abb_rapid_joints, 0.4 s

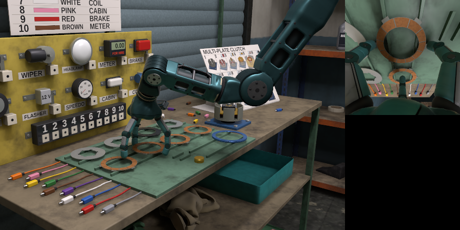R joints -40 26 81 -33 -89 -112, 480 274 33, 0 10 -99, -86 50 5, 125, tips 0 -72 151, 58 33 153, -64 37 153. Torso joints 728. Base. Camera -205 1055 414, 57 -78 -26, -80 -60 1
MoveAbsJ [-40.2,26.3,81.0,-33.1,-88.9,-112.5], vmax, fine, tool0;
g_MoveTo 124.9;
Set_thumb [0.0,-72.1,151.1];
Set_index [57.6,33.3,152.6];
Set_middle [-63.8,36.8,152.6];
Set_torso [728.1];
Set_base [0.0,0.0,0.0];

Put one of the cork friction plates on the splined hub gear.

MoveAbsJ [-37.2,23.9,89.0,-32.7,-92.8,-116.4], vmax, fine, tool0;
g_MoveTo 110.4;
Set_thumb [0.0,-62.7,152.2];
Set_index [46.8,27.3,153.6];
Set_middle [-63.8,37.2,152.0];
